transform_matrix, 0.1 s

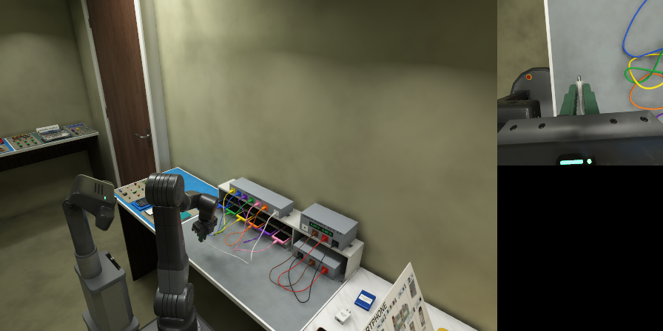R 350 216 92, -1 27 -96, 100 5 1, 10. Base. Camera -323 -737 1013, 65 63 -43, 70 -71 1
matrix: -0.046 0.999 -0.007 0.350 0.960 0.046 0.275 0.216 0.275 0.006 -0.961 0.092; gripper: 0.010
base: 0.000 0.000 0.000

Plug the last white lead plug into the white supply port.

matrix: 0.131 0.991 0.039 0.349 0.955 -0.137 0.264 0.158 0.267 0.003 -0.964 0.107; gripper: 0.000
